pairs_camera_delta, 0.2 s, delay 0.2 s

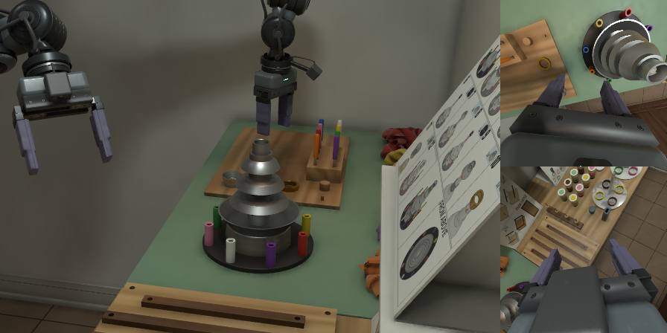R -257 -12 940, 29 93 -22, -88 17 -45, 94. L 53 -92 1454, -3 92 39, -61 29 -74, 68. Camera 1561, 2 -92 -39

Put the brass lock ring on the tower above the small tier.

R: position x=+0 y=+0 z=+0 rotation rx=+0.0 ry=+0.0 rz=+0.1 | L: position x=+28 y=+34 z=+112 rotation rx=+0.5 ry=-16.2 rz=-6.7
